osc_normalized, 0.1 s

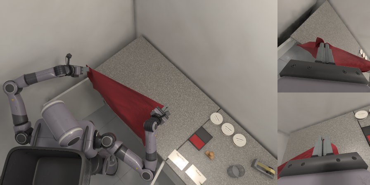R 266 -592 1168, 71 -46 -53, -65 -72 -24, 6. L 503 -61 1181, 48 -52 -71, -31 -85 42, 2. Camera -214 -472 2509, 39 4 -92, 6 -100 -1

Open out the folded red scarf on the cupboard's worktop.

[-0.028, 0.055, 0.126, -0.002, -0.089, 0.025, 0.91, -0.034, 0.055, 0.129, -0.026, 0.023, 0.008, 0.94]
